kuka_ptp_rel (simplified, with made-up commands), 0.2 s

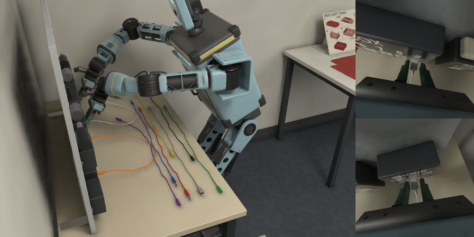R joints 123 52 -120 91 -118 41 -122, 648 -354 84, 58 0 -81, -1 -100 0, 27. L joints 114 -10 -111 57 -116 61 -99, 647 -93 84, 58 0 -82, 0 -100 0, 27. Torso joints 426. Base. Camera 720 1458 1007, -28 -80 -53, -94 35 -3

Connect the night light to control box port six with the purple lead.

R: PTP_REL {A1 0.67, A2 0.74, A3 0.22, A4 2.07, A5 -1.07, A6 1.62, A7 1.89}
L: PTP_REL {A1 1.94, A2 2.33, A3 0.14, A4 5.81, A5 -0.44, A6 2.29, A7 3.89}
SET_base({forward -0.4, left 0.1, turn_left 0.00})
